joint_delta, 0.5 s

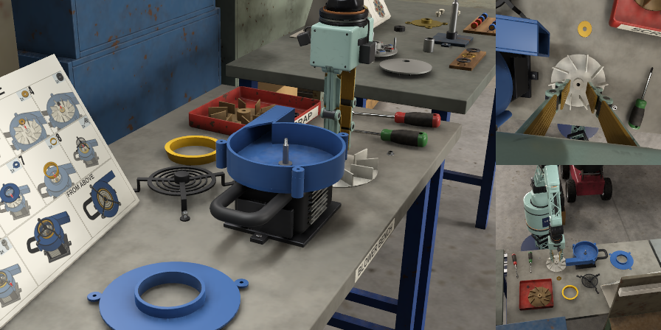R joints 23 37 124 0 20 8, 603 -240 62, -1 0 -100, -50 -87 0, 44. Torso joints 104. Base. Camera 817 1106 603, -3 -92 -40, -100 3 0

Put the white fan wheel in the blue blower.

R502525506506465492500 B500500500
